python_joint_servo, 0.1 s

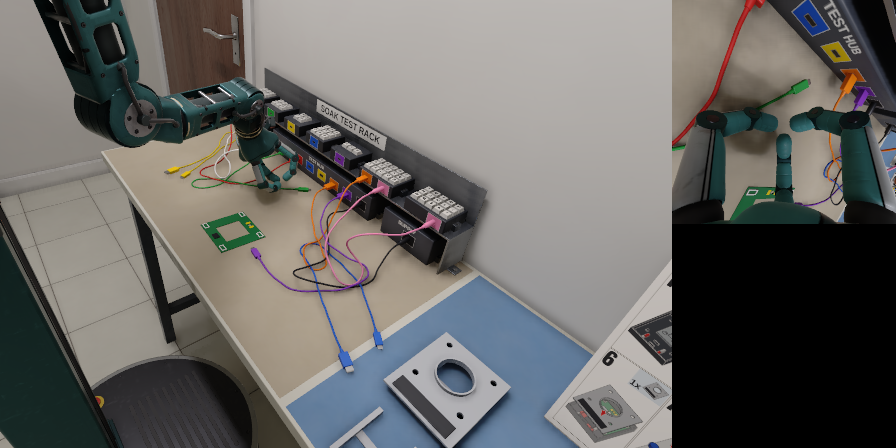R joints -19 0 87 17 -62 93, 448 92 31, 40 -30 -87, -1 -95 33, 17, tips 0 -17 136, 14 8 136, -15 9 136. Torso joints 813. Base. Camera -30 -603 554, 56 57 -60, 76 -64 9
arm.servo_j([-0.333, -0.005, 1.510, 0.290, -1.077, 1.627])
arm.gripper.move(0.017)
arm.move_thumb(0.000, -0.017, 0.136)
arm.move_index(0.014, 0.008, 0.136)
arm.move_middle(-0.015, 0.009, 0.136)
torso.move(0.813)
base.move(0.000, 0.000, 0.000)

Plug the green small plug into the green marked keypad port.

arm.servo_j([-0.296, -0.008, 1.498, 0.387, -1.034, 1.556])
